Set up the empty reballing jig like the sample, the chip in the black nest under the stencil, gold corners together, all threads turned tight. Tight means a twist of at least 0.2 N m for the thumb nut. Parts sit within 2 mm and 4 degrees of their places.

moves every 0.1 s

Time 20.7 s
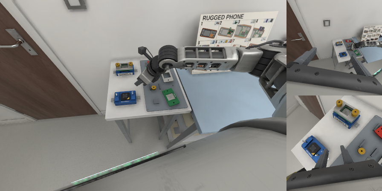C557 R497598343456584531557500582040e591546312 L423480270518558580595510471110e384501187 E483556

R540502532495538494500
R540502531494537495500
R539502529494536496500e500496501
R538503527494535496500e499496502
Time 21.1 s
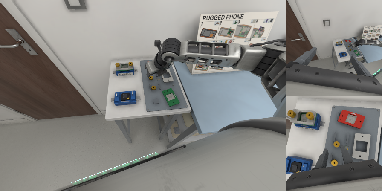C557 R515600356482590540592500540040e593546311 L423480270518558580595510471110e384501187 E483556

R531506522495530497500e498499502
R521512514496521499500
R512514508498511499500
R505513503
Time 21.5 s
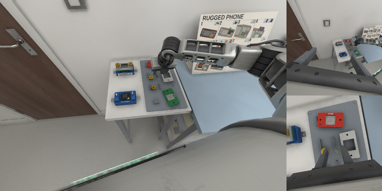C557 R523604361495592539599500514040e592546312 L423480270518558580595510471110e383501187 E483556

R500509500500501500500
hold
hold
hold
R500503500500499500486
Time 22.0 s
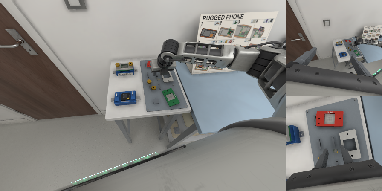C557 R523606361495592539599500513040e591547312 L423480270518558580595510471110e384501187 E483556

R500507500
R500513500
R500515499
R500514499
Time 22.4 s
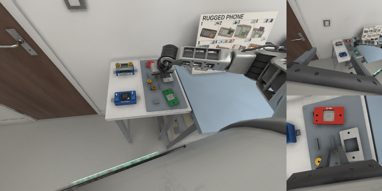C557 R523611361495592538599500514026e591549311 L423480270518558580595510471110e384501187 E483556

R500510499
hold
R500501500
R500501500500500500486
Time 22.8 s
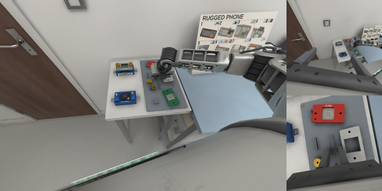C557 R523613361495592539599500514026e591550311 L423480270518558580595510471110e384501187 E483556

hold
hold
hold
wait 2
R500495500
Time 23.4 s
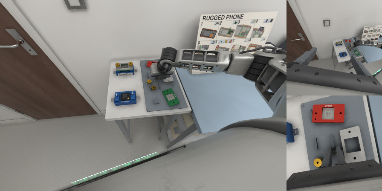C557 R523613361495592539599500514015e591550311 L423480270518558580595510471110e384501187 E483556

R500488500
R496478498
R491473494
R480477485
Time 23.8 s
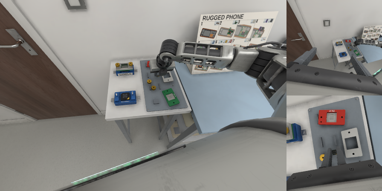C557 R520604359495592539599500514015e591548312 L423480270518558580595510471110e383501187 E483556

R470485477
R463491472500501500500
R459495469e468506513
R457496467500501501500
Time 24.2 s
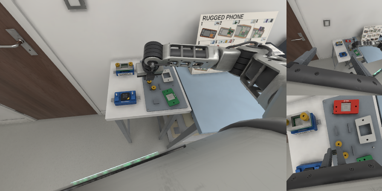C557 R504600346495592539599500513015e580550317 L423480270518558580595510471110e384501187 E483556

R457495467500501501500
R457496467
R459496468500501500500
R463499472500502500500
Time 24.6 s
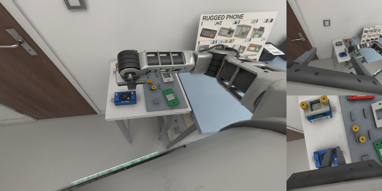C557 R485598333495592539599501511015e562554320 L423480270518558580595510471110e384501187 E483556

R469504476
R480512484
R490517492
R497516498
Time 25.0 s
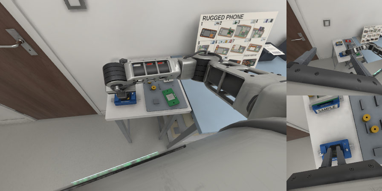C557 R478604327495592539599501510015e551557319 L423480270518558580595510471110e384501187 E483556

R499511499
R500505500
hold
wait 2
R500500501500501501500
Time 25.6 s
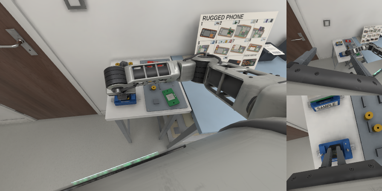C557 R478606327495592539599501510015e551559319 L423480270518558580595510471110e383501187 E483556

R500501502
R500502502
R500503501
R500503500
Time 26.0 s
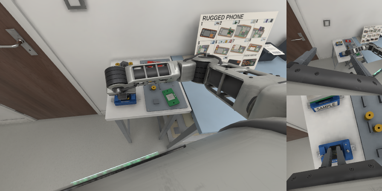C557 R478606327495592539600502509015e552559318 L423480270518558580595510471110e383501187 E483556

R500503499
hold
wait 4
R500501499
R500499499
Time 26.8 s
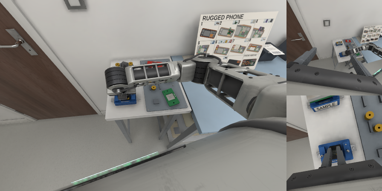C557 R478606327495592539600502509015e551559318 L423480270518558580595510471110e383501187 E483556

R500498500
R500497501
R500498500
hold
hold
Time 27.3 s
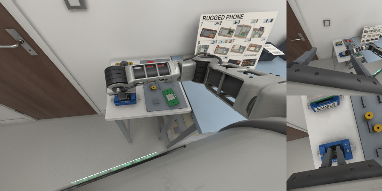C557 R478606327495592539600502509015e551559319 L423480270518558580595510471110e384501187 E483556

R500500500500500501500
R500501499
R500502499
R500502500
